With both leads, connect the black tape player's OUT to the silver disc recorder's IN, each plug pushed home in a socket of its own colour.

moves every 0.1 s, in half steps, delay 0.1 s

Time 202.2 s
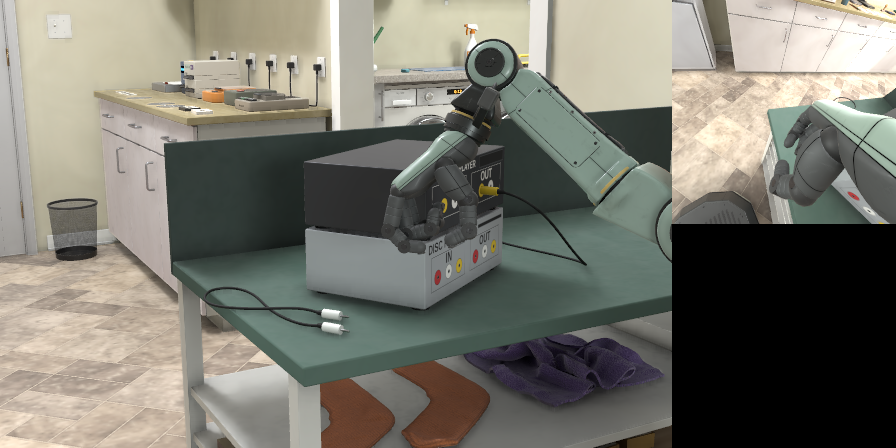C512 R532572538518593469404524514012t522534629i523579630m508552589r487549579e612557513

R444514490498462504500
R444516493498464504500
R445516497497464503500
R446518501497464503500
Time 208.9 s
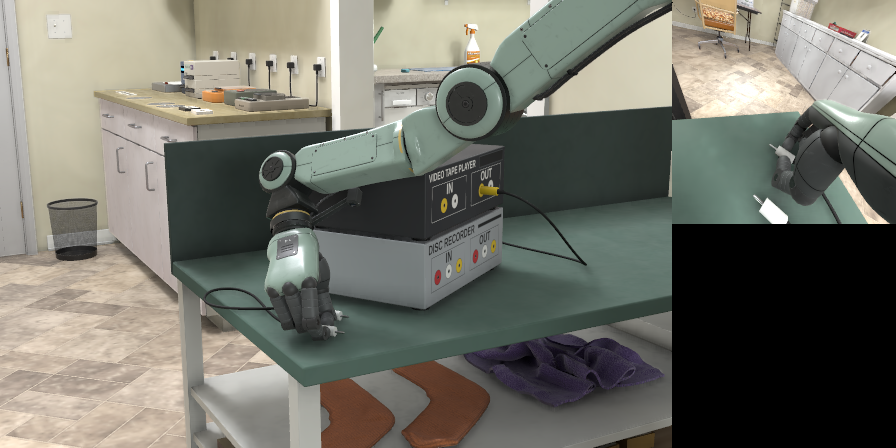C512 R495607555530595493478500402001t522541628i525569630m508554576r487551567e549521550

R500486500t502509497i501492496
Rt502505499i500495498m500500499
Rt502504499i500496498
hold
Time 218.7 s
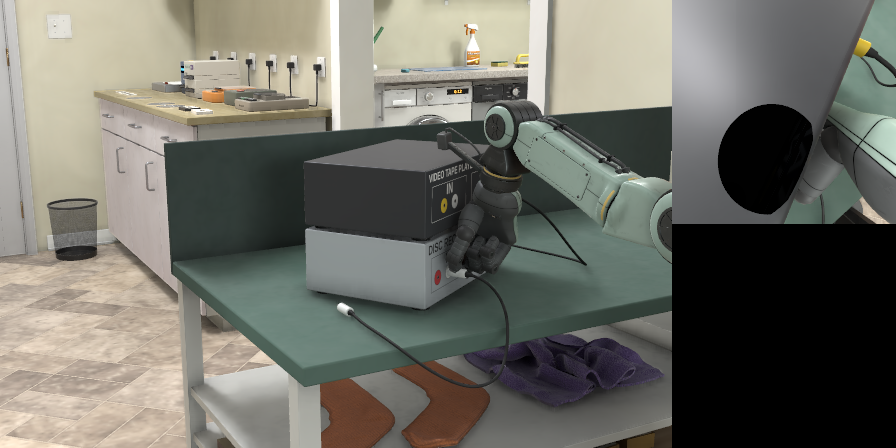C512 R547595594451582471539550577001t522542629i524570631m508554576r487552567e612557516

R508492500t500496500i500504500
R518486499t500493500i499509499m500499504r500498504
R530482488t500493500m500498508r500498506
R540480476t500496500m500498509r500499506
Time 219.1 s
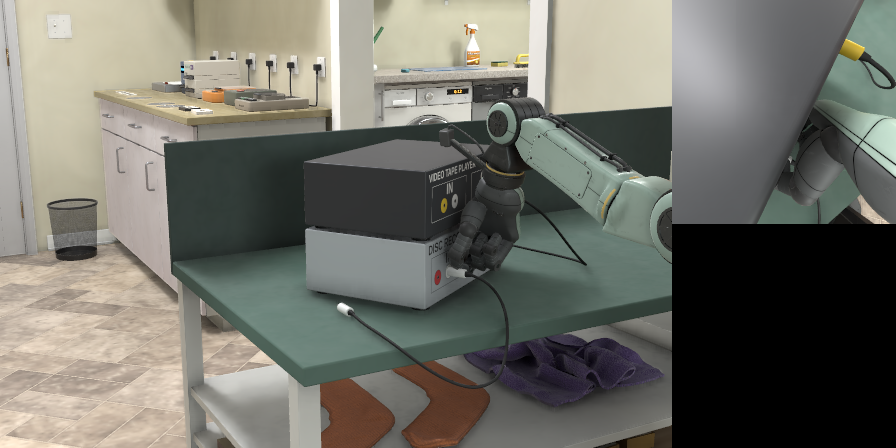C512 R549594594452582471539550577007t522538628i524574631m508554577r487551568e613557515

R546482464m500500507r500499507
R546484462m500501506r500499506
R530490474r500499505
Ri500499500r500499503
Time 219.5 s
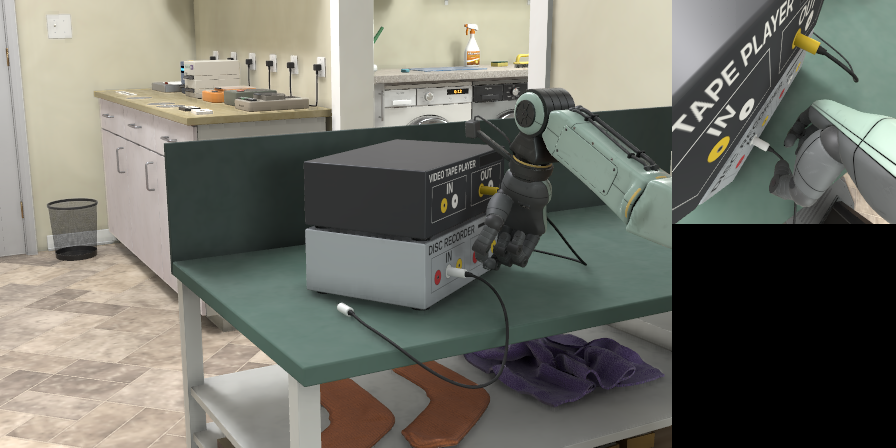C512 R558590587451582471539550577013t522534628i523579630m508552587r487549577e618557507

R499502501500500500500m500500501
hold
R500500500
R504496499
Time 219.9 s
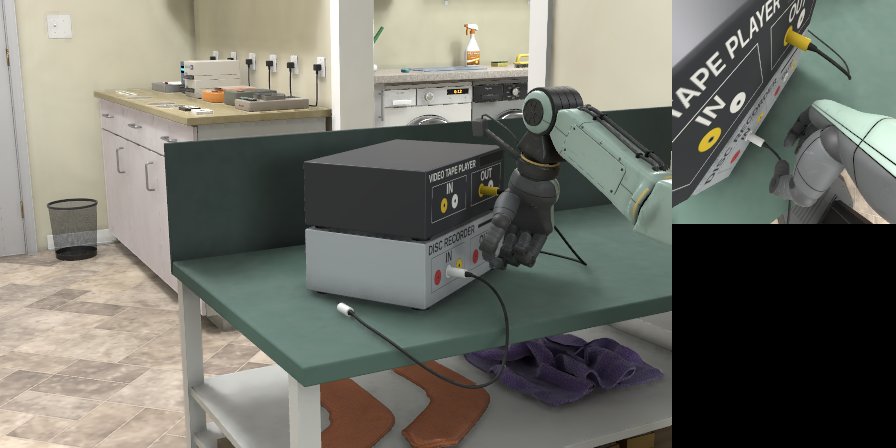C512 R559589586451582471539550577013t522534628i523579630m508553589r487548579e618557506

R518478499504500499500
R537458504507498499500
R556446516510498499500
R571444529511500497500
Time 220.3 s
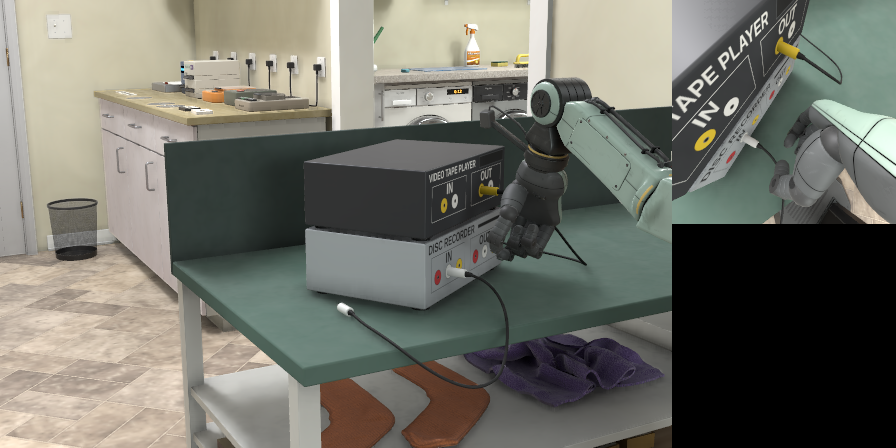C512 R563585586452583473539548579013t522534628i523578630m508553589r487548579e619557505

R575448544511498497500
R573452560511496497500
R565458574511496497500
R557464584511498497500
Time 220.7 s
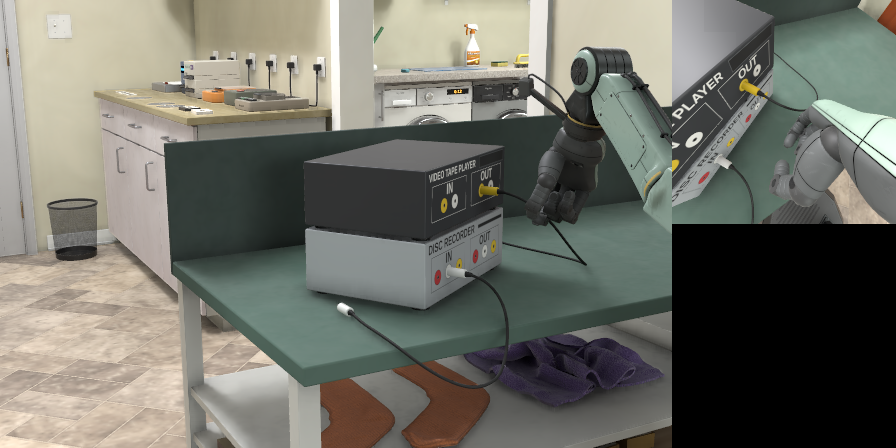C512 R579573595453586480538540583013t522534628i523578630m508553589r487548579e616557508

R547472593511498497500
R537478597511496497500
R526486603510496496500
R514494605510496496500
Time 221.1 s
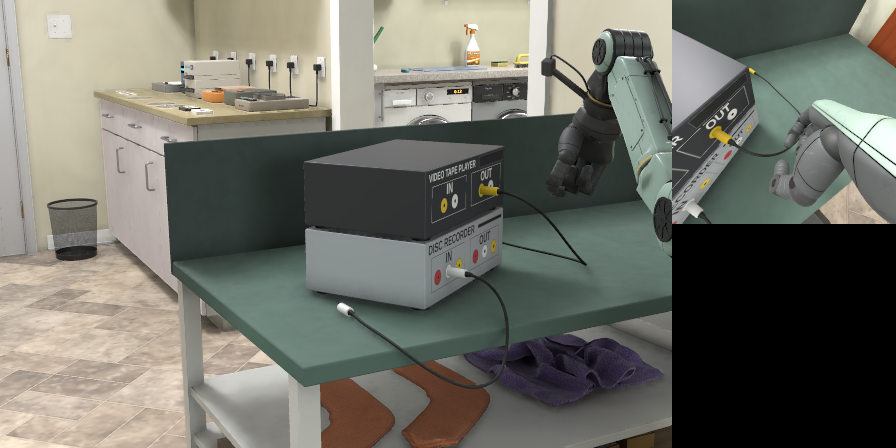C512 R590567615454588486536533587013t522534628i523578630m508553589r487548579e615556525

R504504606511496497500
R497512607510496499500
R490518606510496499500
R483524604513498499500
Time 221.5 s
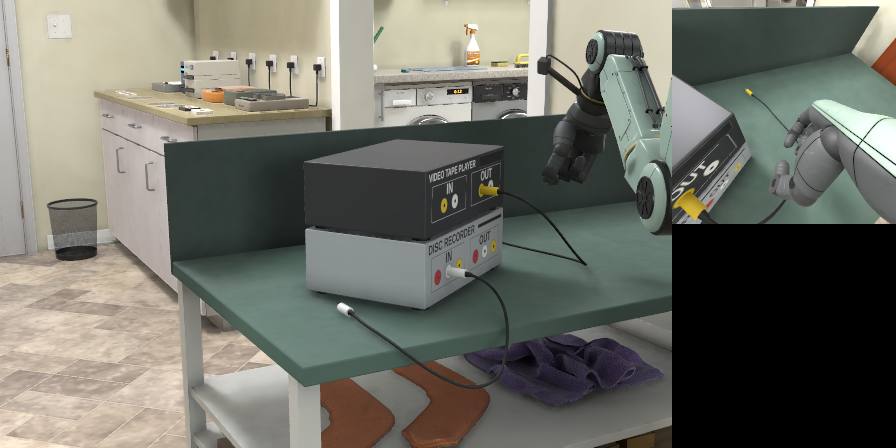C512 R592567639456589489533527591013t522534628i523578630m508553589r487548579e614553542

R478530601513498499500
R475534598513496499500
R471538597513496499500
R469540595513496499500
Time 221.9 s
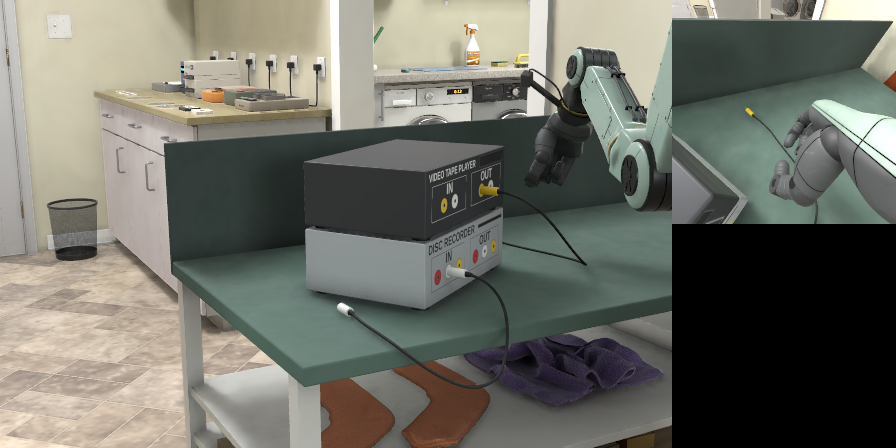C512 R589573662457590494530520593013t522534628i523578630m508553589r487548579e613547555

R469538595514496498500
R469536595516496499500
R469532590516496499500
R472528584516496499500
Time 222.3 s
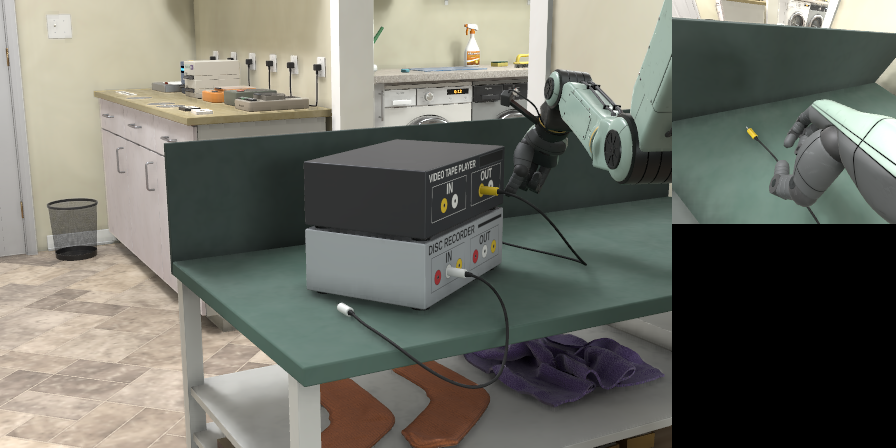C512 R583581683458591500526512596013t522534628i523578630m508553589r487548579e611540568

R471528571516498499500
R467530559516498499500
R472524537
R484510515
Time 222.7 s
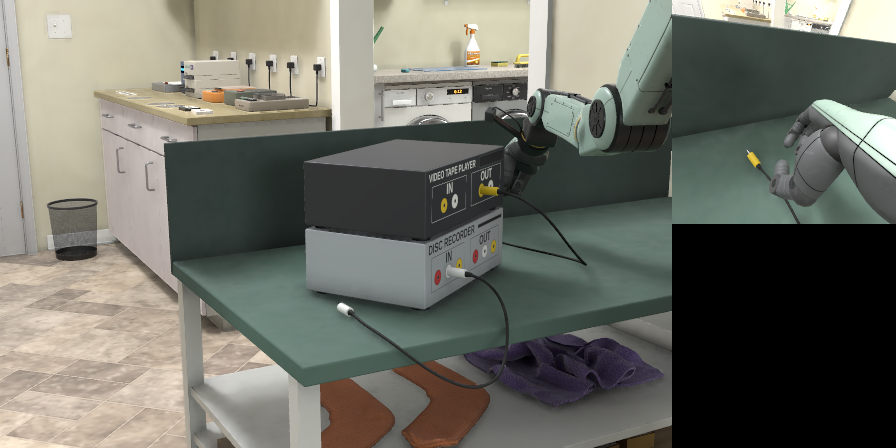C512 R577588700459591507523502597013t522534628i523578630m508553589r487548579e608530580

hold
hold
hold
hold
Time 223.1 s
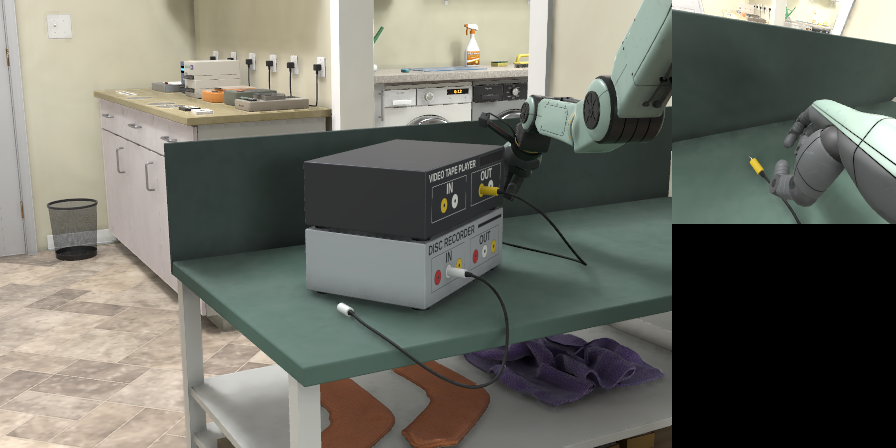C512 R575589702459591509523501597013t522534628i523578630m508553589r487548579e607528582

R499502501
R499502501
R499500501
hold
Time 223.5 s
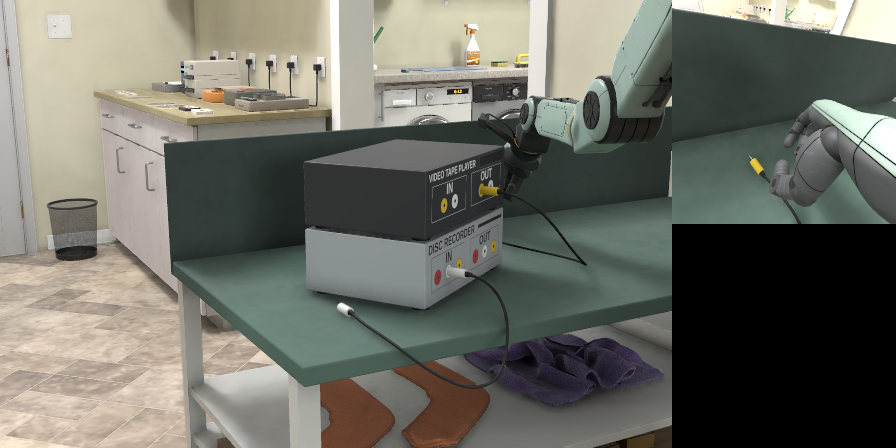C512 R575589702459591509523501597013t522534628i523578630m508553589r487548579e607528582

hold
hold
R499506499
R500520500e499520499
